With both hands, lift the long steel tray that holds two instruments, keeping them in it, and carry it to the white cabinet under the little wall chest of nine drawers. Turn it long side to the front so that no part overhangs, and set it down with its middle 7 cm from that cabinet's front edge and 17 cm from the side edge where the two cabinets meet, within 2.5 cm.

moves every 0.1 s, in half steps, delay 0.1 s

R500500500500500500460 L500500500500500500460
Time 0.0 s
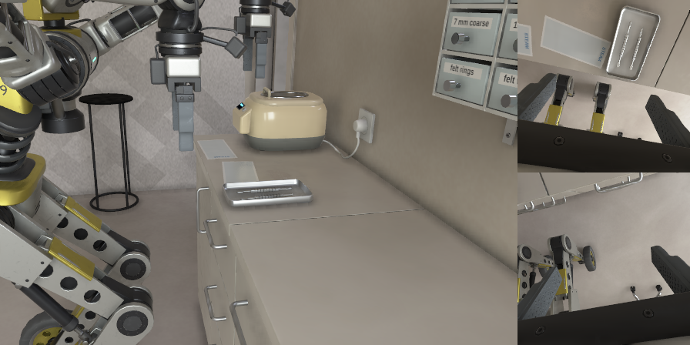C520 R477545424500600500525500403110e417488384 L503531514500600500525500403110e451488563

R511502513501500498460 L498504499500500496460
R527506534500500496460 L494510494503500488460
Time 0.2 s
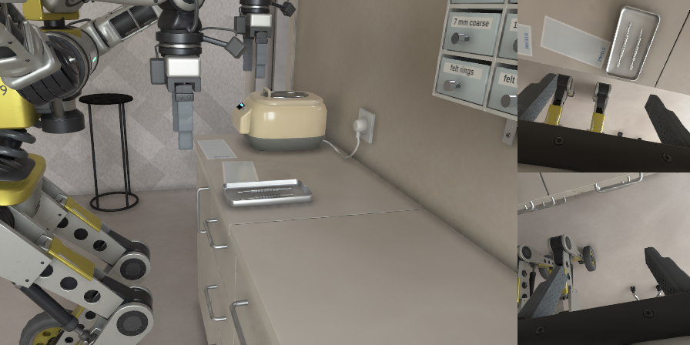C520 R478546425500600500525500403070e418488384 L503531514501600500525500403078e451488563

R544514555501500494460 L491522492505500480460
R562522573502500492467e579472531 L485536489508500474460
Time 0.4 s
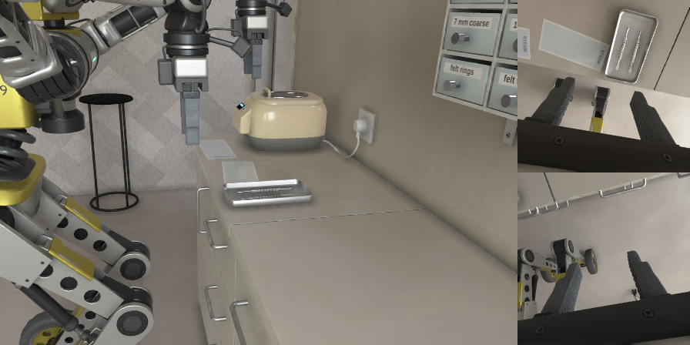C520 R482547431502600500525500403030e424486386 L502533513508600502525500403040e450487566

R571528582503500490500e585460549 L484548488508500470484
R572534587504500489500 L484554488507500467500
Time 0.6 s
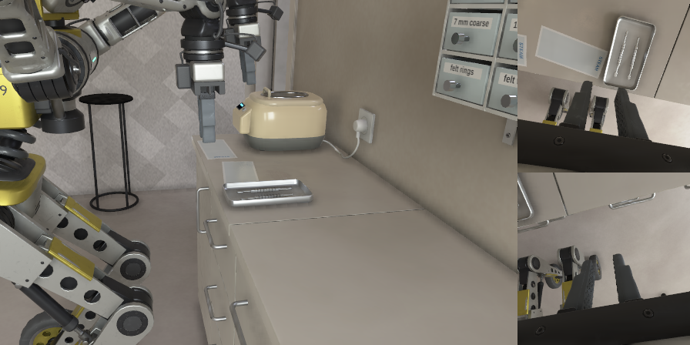C520 R489550439505600501525499403024e434482391 L500538512519598505525500403024e448485568

R570538586505500487500 L484560488506500469500
R571542585504500486500 L485564487508500470500e492488493
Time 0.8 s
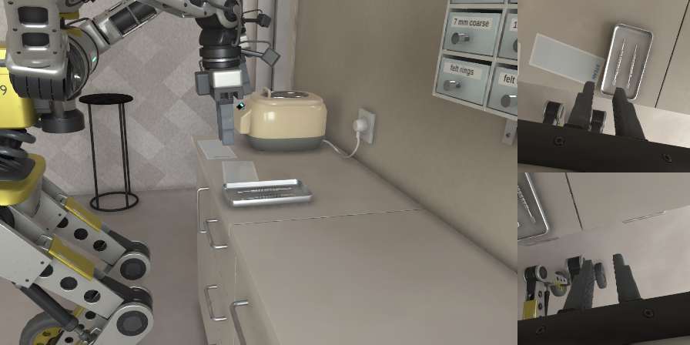C520 R495553446508600502525500403024e439480395 L499543511528596507525500403024e448485569

R570546584504500486500e585502560 L485566487508500470500e495488481
R568548583505500487500e589530546 L486570488506500469500e501492470
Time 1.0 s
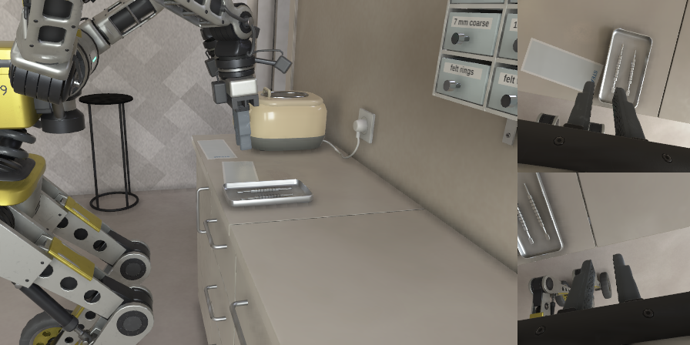C520 R504559458514599502525499403024e452478406 L497552509541590511525500403024e447483567

R566552582505500487500e586546543 L488574489507500467500
R565556579505500487500e581552544 L487576490509500468500
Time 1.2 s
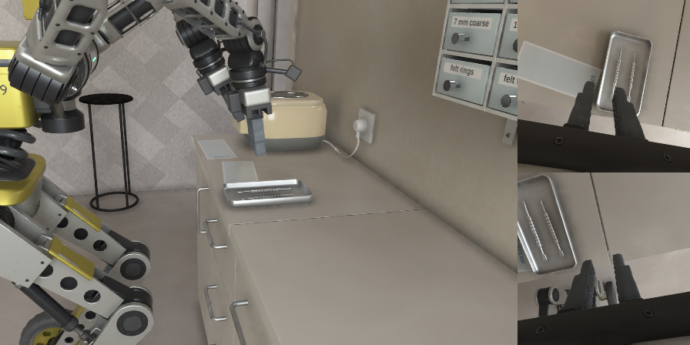C520 R511564466518598504525499403024e462482410 L496560508552584513525500403024e447483563

R565560576504500484500e573556549 L489578491508500470500
R564566574504500484500e565546560 L491582492508500470500e527546444
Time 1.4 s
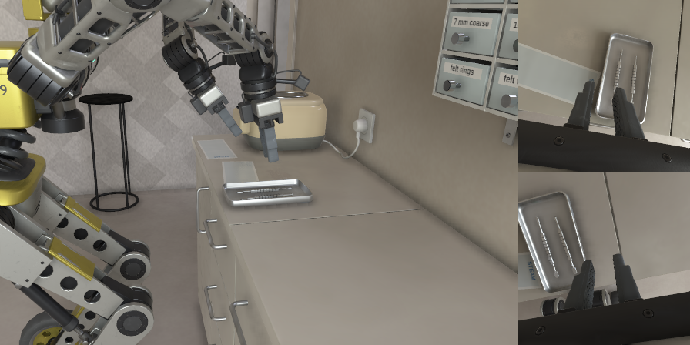C520 R516569472521598505524500403024e466485413 L495566507559579515525500403024e448483560

R554564566504498486500 L492576493507500472500e538572462
R544558553503498488500e540534551 L494564494505500475500e540582479
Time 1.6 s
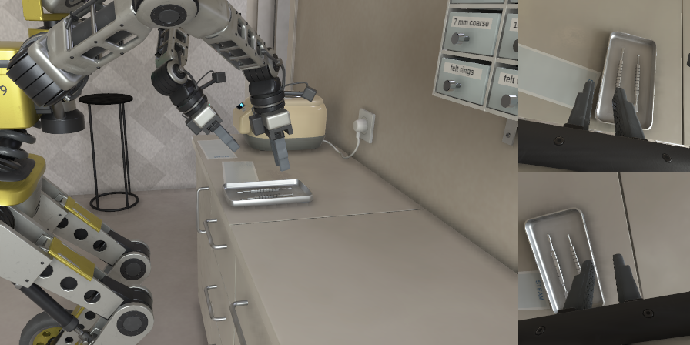C520 R522576480526596506524500403024e473490419 L494575507567572518525501403024e450487553

R530546536504500489500e531540527 L498548496504500481500e530572487
R520536521503500490500e520538509 L498536499504500486500e518552489
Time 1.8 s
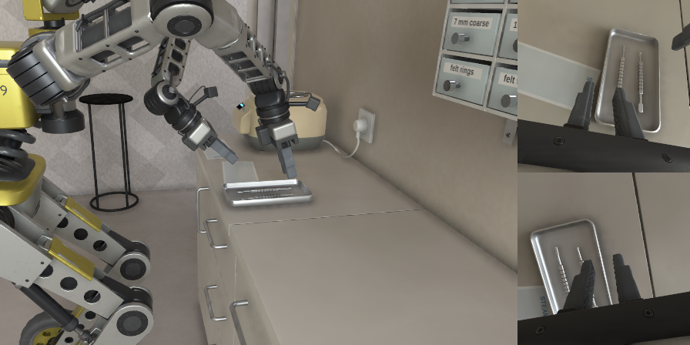C520 R527583486531595508525500403024e479496426 L493582506574565519525500403024e456500550

R513522510e510526503 L500520500e509530492
R505510503 L500508500500500496500
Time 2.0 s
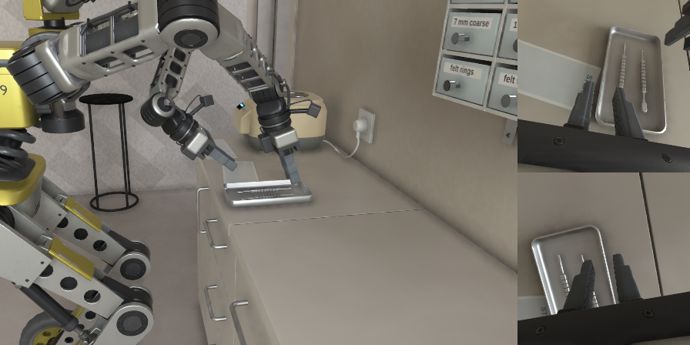C520 R528586487533594508525500403024e480498427 L493585506576562520525500403024e457502550

hold
R500500500
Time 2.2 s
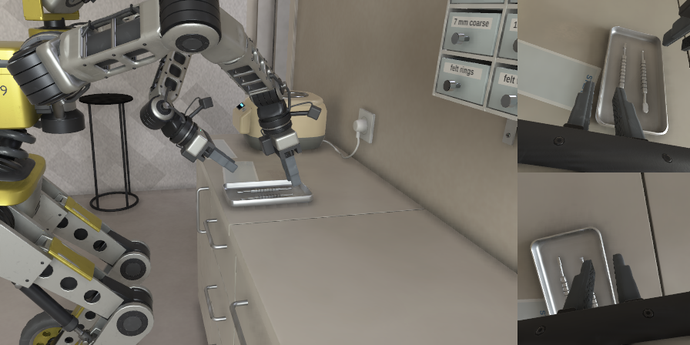C520 R528586487533594508525500403024e480500427 L493585506577561520525500403024e457504549

hold
R486500496500500504500
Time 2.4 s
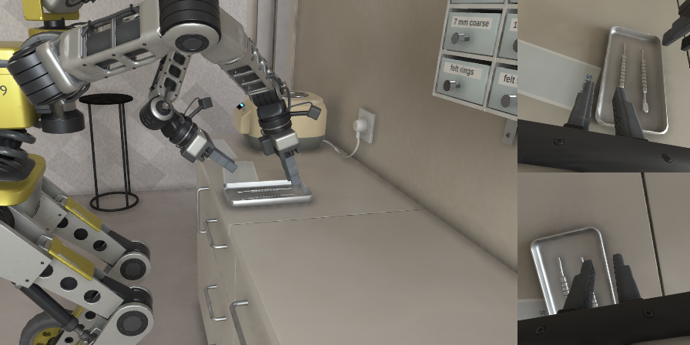C520 R528586487533594508525500403024e481500427 L493585506577561520525500403024e457504549

R464500491498500511500 L501500498e504510509
R448502486496500514500 Le506518513
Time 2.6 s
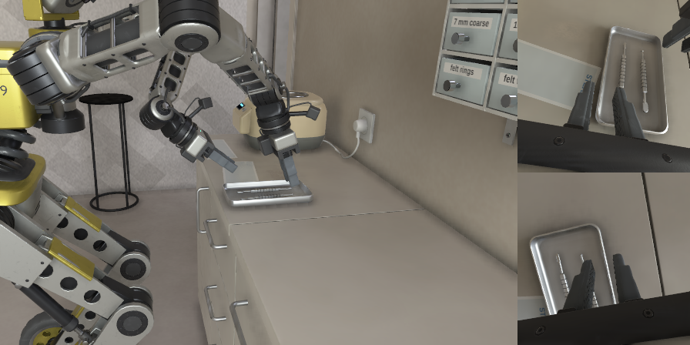C520 R526586487531595508525500403024e480499427 L493585506577561520525500403024e457504549

R442504485495500518500 L502502501
R451504486495500518500 Le505516512
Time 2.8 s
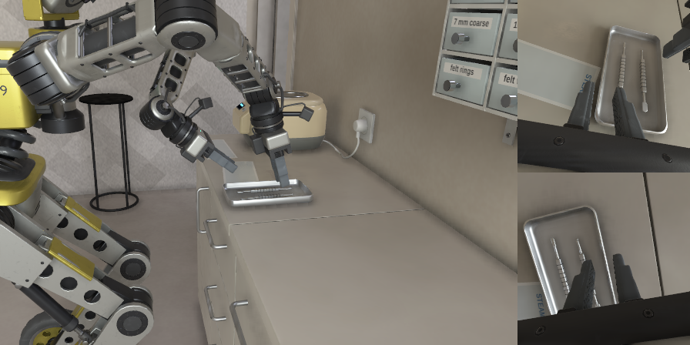C520 R519587485524597506525500403024e479498424 L493585506576561520525500403024e458506551

R468502491496500514500 L502502501e505520515
R484502496 Le505514512
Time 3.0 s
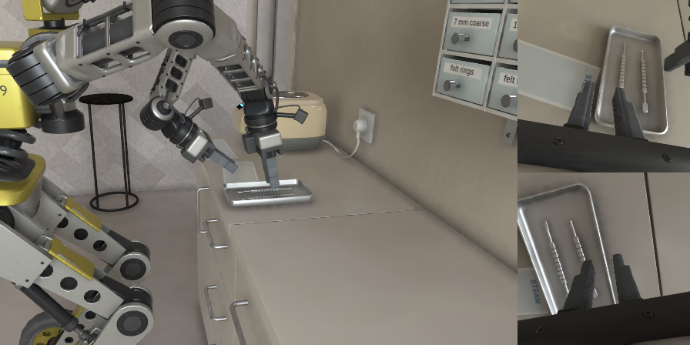C520 R515587484519598505525500403024e479498423 L494585506576561520525500403024e459508553

R494500499500500504500
hold
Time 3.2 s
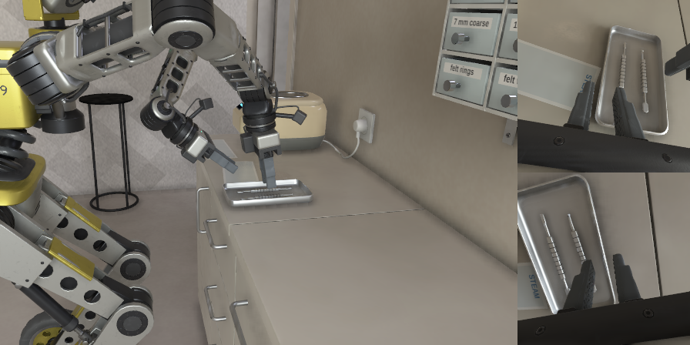C520 R514587483517598505525500403024e479498423 L494585506577561520525500403024e459509553

hold
R500504500 L500504500
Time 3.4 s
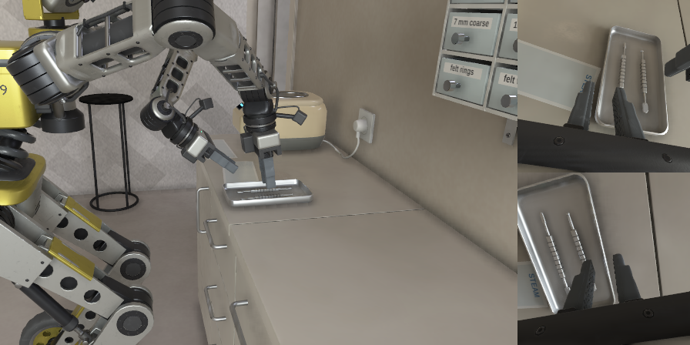C520 R514587483517598505525500403024e479498423 L494585506577561520525500403024e459509553

R500520500 L500520500e505528503
R503536499 L500536500e509550512
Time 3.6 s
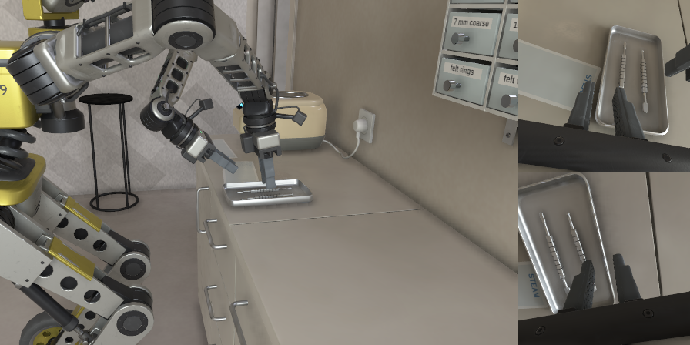C520 R514588483517598504525500403024e479499424 L494587506576561520525500403024e459511553

R502540501 L500540500e508554514
R500534500 L501534498e506552510
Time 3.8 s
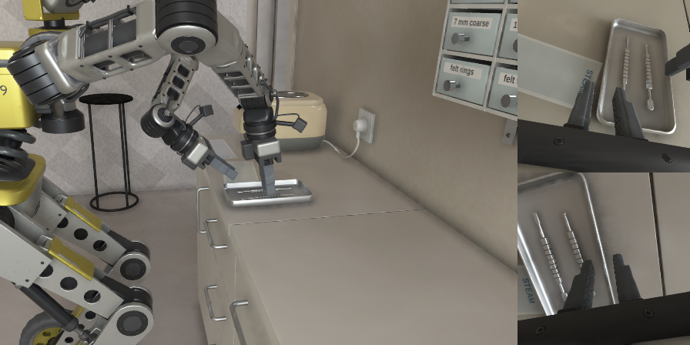C520 R514592483517599504525500403024e480500424 L494591506576562520525500403024e460514554

R500526500 L500524500e504542514
R500518500 L500516500e502528513
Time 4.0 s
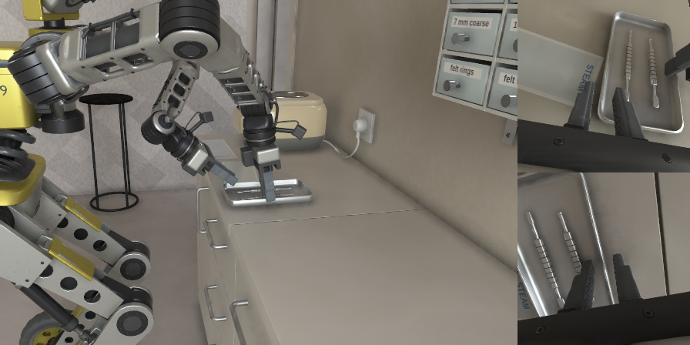C520 R514595483517599504525500403024e481502425 L494594506576561520525500403024e461520555

L500508500
hold
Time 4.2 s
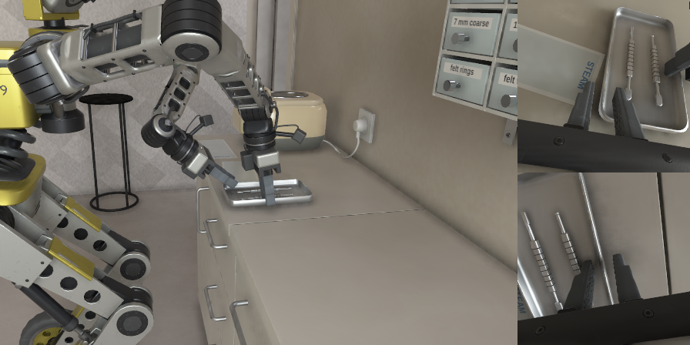C520 R514597483517599504525500403024e481503426 L494595506576561520525500403024e461524556

hold
R501500498500500500476 L500500500500502500476
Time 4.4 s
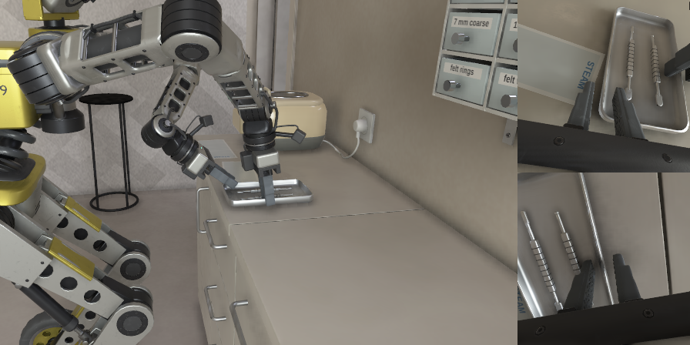C520 R514597483517598504525500403024e481503426 L494595506576561520525500403024e461524556

hold
R500500500 L500500500500500500500
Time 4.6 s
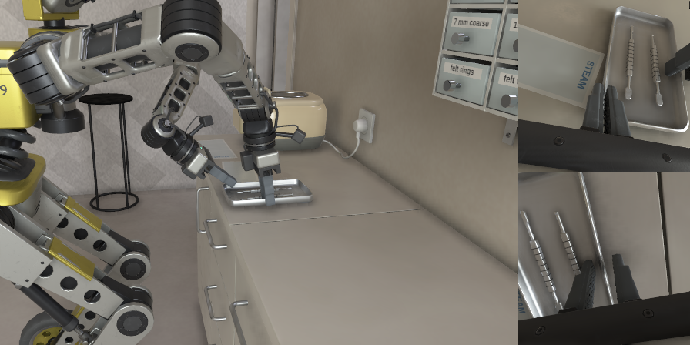C520 R514597483517599505525500403002e481503426 L494595506577561519524500403002e461524556

hold
hold
hold
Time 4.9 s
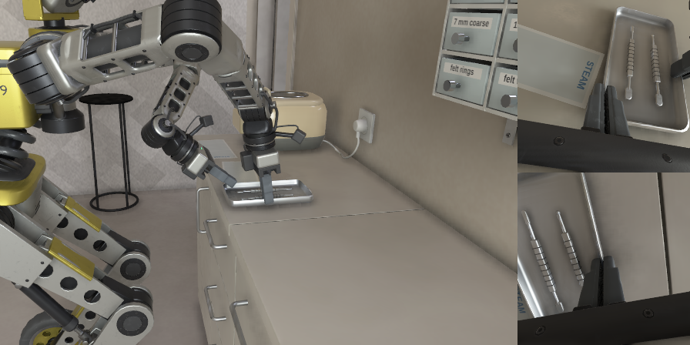C520 R514597483517599505525500403002e481503426 L494595506577561519524500403002e461524556

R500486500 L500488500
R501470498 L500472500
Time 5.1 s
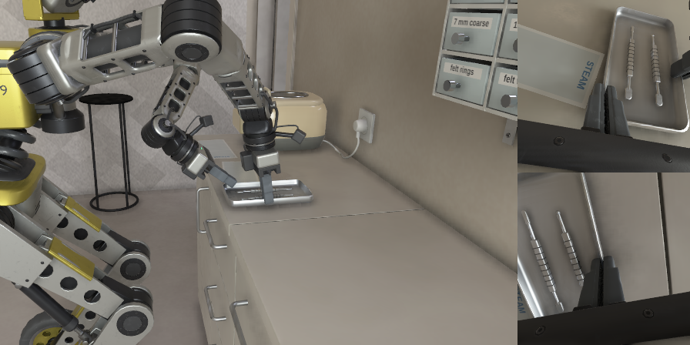C520 R514597483517599504525500403002e481503426 L494595506577561519524500403002e461524556

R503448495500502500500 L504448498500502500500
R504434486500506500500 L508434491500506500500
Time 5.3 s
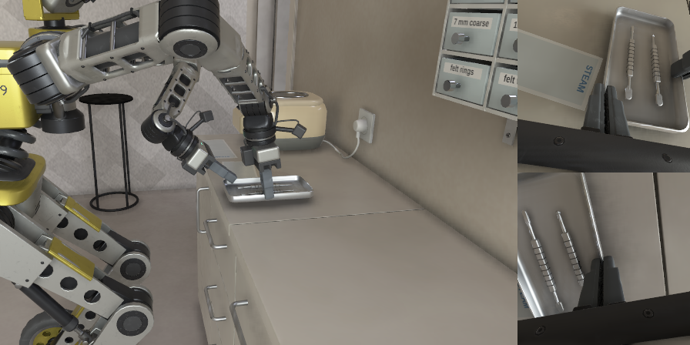C520 R514593483516599504525500403002e481502425 L494591506577562519524500403002e461522557

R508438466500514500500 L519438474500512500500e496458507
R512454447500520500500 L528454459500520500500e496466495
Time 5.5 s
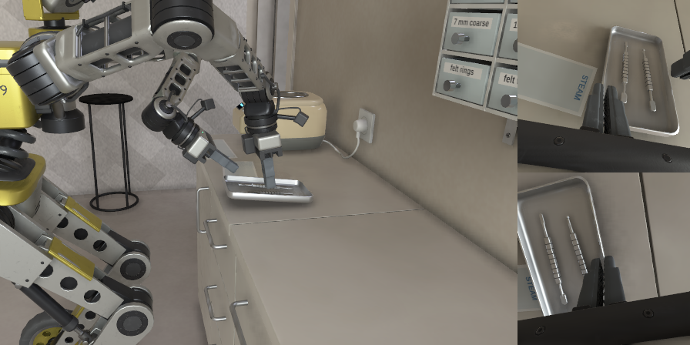C520 R515585481517598504522500402000e478498422 L495584504577562517522500402004e460518559

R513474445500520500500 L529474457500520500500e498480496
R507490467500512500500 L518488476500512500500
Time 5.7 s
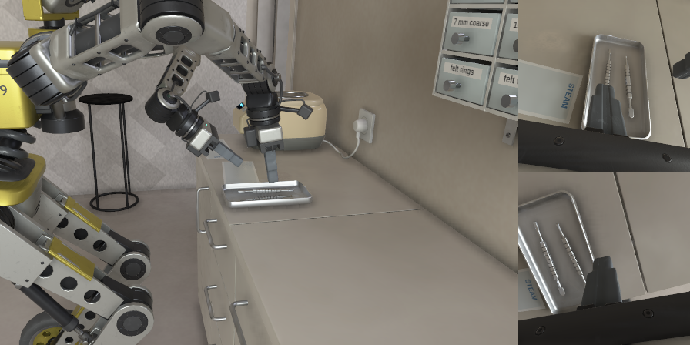C520 R516581475517598503514500401000e475496418 L498580500578562511514500401000e460514558

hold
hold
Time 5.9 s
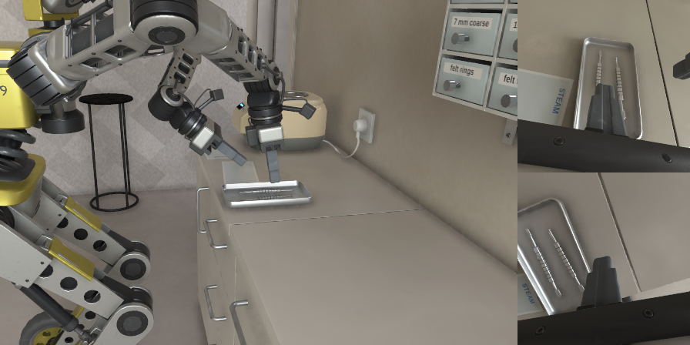C520 R517581472517598502511501401000e474496415 L500579498578562508511500401000e460513558

R501500503501500498524 L499500502500500500524
R505502515501496494500 L491502508500496500500
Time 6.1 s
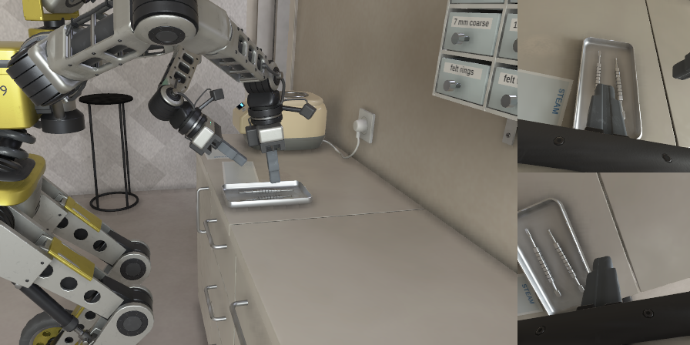C520 R517581472517598502511500401000e474496415 L500579498578562508511500401000e460513558

R512506528503492488500 L483506518500492500500
R517512539501488482500 L476514526500488500500
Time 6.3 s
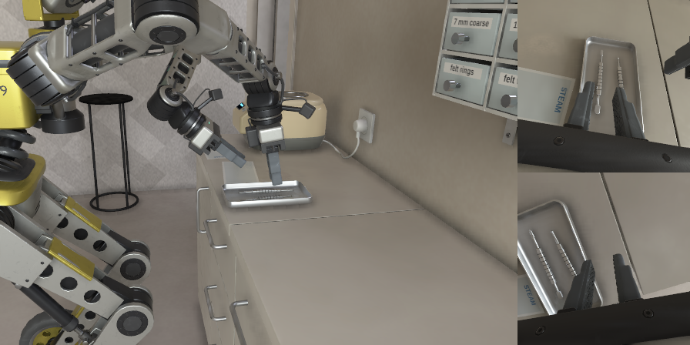C520 R518581475522598504513501401024e475496417 L498579500578562510513500401024e460514559

R519522543502486480500 L472524528500486500500
R515542538503488483500 L475544523500488500500
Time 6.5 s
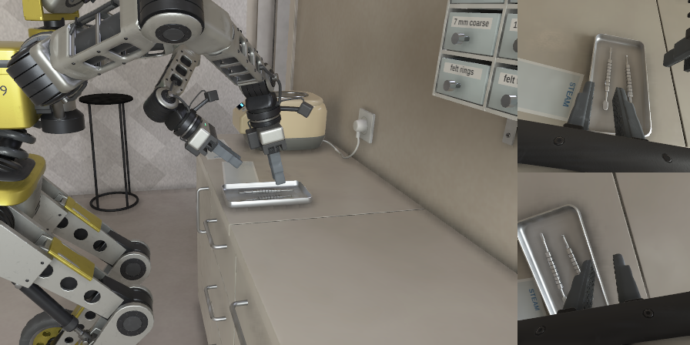C520 R520583480528596505518500402024e476496420 L495582503577562514518500402024e460515559

R508556526503492488500 L483560513500492500500e504534486
R503554511 L494556506
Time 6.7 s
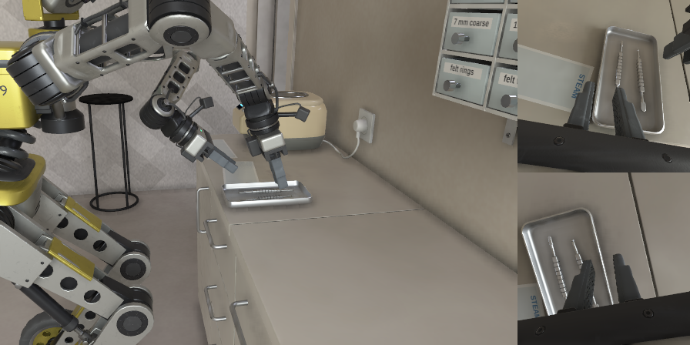C520 R521588482532595507521500402024e478497422 L493586504577562516521500402024e460517559

R501542503 L499542502
R502528501 L499530502
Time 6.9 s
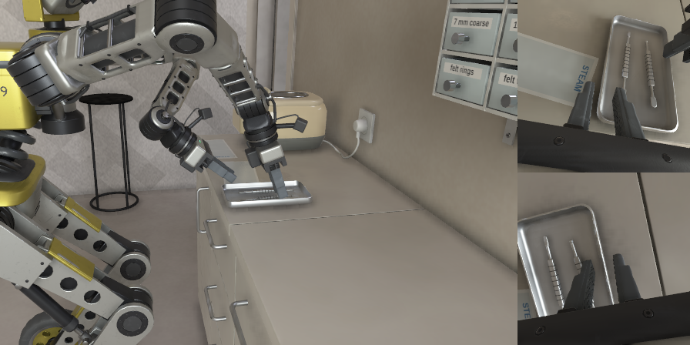C520 R521593483533594508522500402024e479500424 L493592505577562517522500402024e461521557

R500520500 L500520500
hold
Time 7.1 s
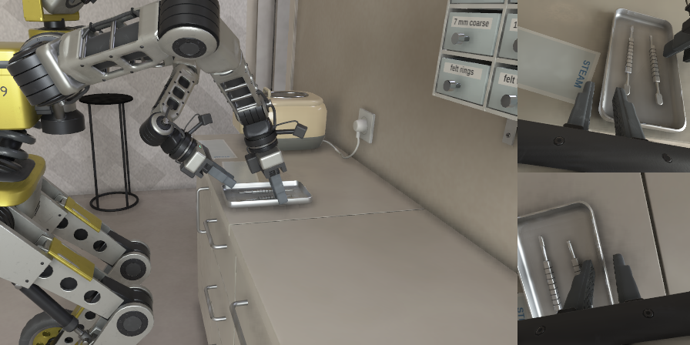C520 R521596483533594508522500402024e481502425 L493595505577562517522500402024e461524556

L500502500
hold
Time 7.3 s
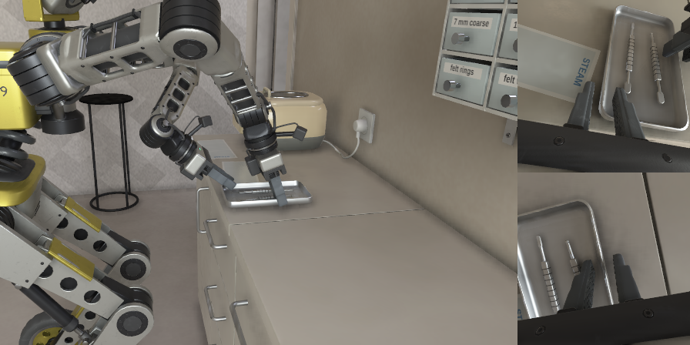C520 R521596483533594508522500402024e481502426 L493595505577562517522500402024e461524556

hold
R500500500500500500476 L500500500500500500476
hold
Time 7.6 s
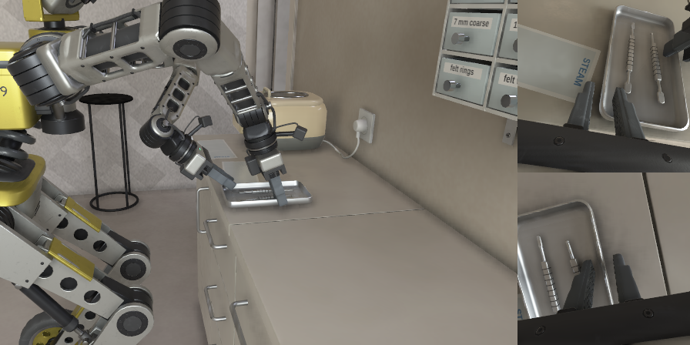C520 R521596483533594508522500402024e481502425 L493595505577562517522500402004e461524556

hold
hold
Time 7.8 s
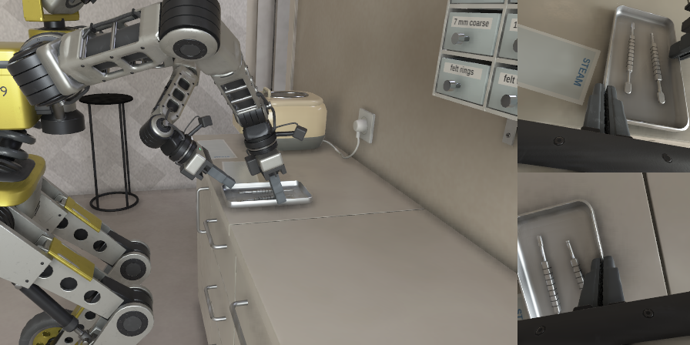C520 R521596483533594508522500402002e481502426 L493595505577562517522500402002e461524556

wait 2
R501486498 L500486500
R501470498 L500470500
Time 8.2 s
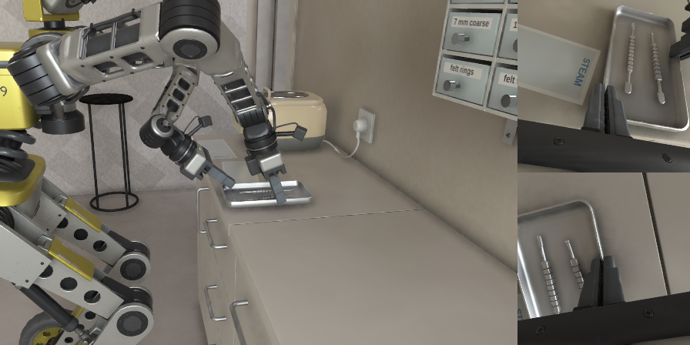C520 R521596483533594508522500402002e480502425 L493595504577562517522500402002e461524556

R502446492500502500500 L502446497500502500500e498460508
R505434482500506500500 L509434489500506500500
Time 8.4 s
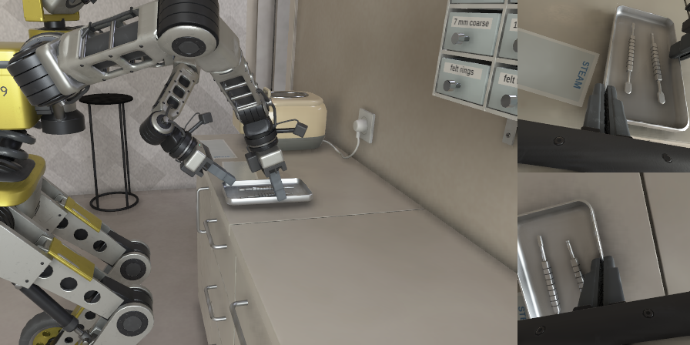C520 R521594483533594508522500402002e480500425 L493592504577562517522500402002e461522557

R511438460501512498500 L519438474501512498500
R514456443498520499500 L529456461501518498500
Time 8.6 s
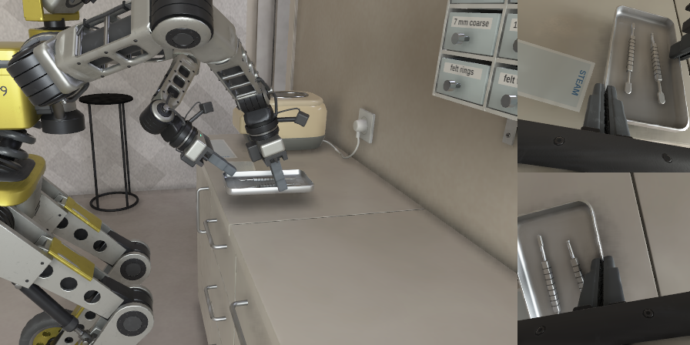C520 R522587482533594507520500402002e478497422 L494585503577562515520500402002e460517558

R513474441498520499500 L528474459500520500500
R511486453500516500500 L523486467500516500500
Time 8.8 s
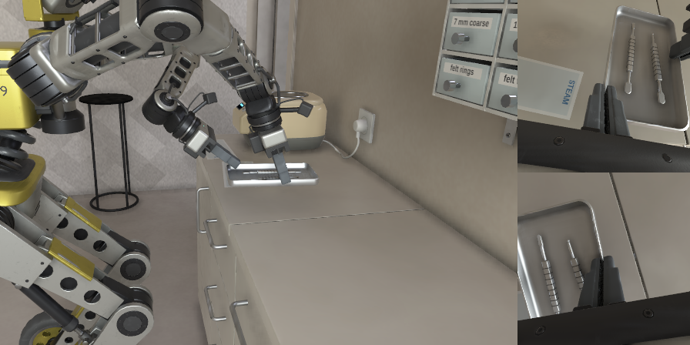C520 R523582476534594505513500401002e475495417 L497581499578562511513500401002e460515558

R506494473500510500500 L513494482500510500500
hold
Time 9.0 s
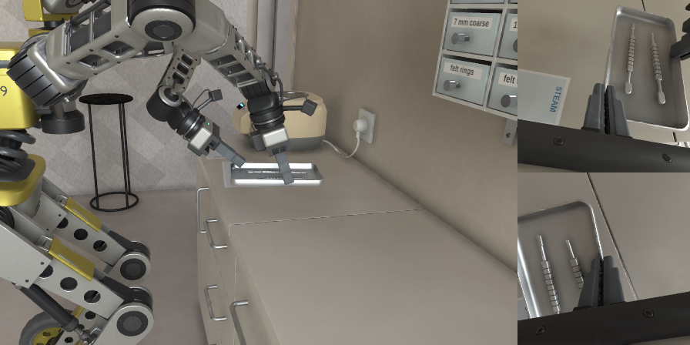C520 R525580470534594503506501400002e472495414 L500579495578562505506500400002e460514558

R501500498
hold
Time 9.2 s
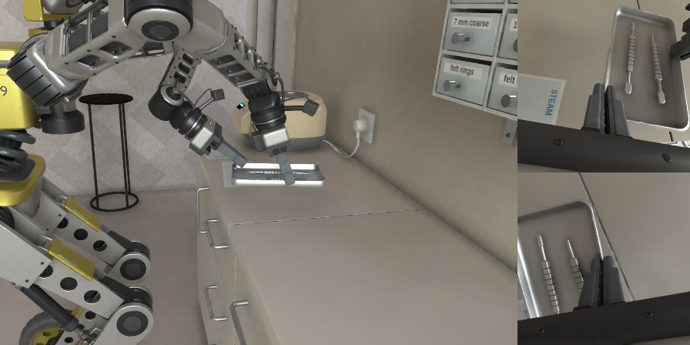C520 R525580469534594502506500400002e472495414 L500579495578562504505500400002e460514558

R500500496 L501500498
R503498479498508499500 L509498484500508500500e500494493
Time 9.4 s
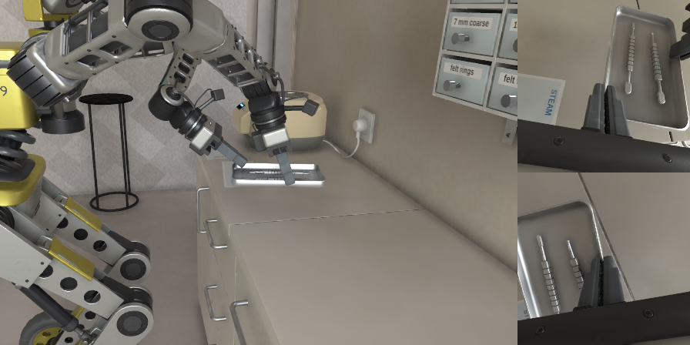C520 R525580469534594502505501400002e472495413 L500579495578562504505500400002e460514558

R505496455498516499500e486506471 L520496470500516500500e499492490
R507496432500524500500 L528496451500524500500e500498488
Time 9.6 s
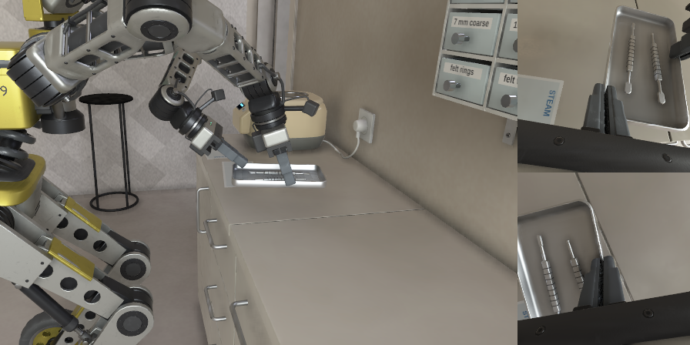C520 R525580466534594500501500400002e471495411 L502578493579562501501500400002e460513557

R504498417500530500500 L535496439500530500500e501506487
R502498411498534499500 L536498433501532498500e500504484
